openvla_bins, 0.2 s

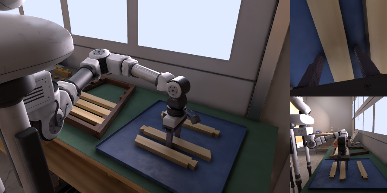R 111 169 803, -1 90 44, -56 36 -75, 58. Base. Camera 525, 2 -90 -44

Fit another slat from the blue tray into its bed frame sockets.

128 128 128 128 128 128 63 128 128 128
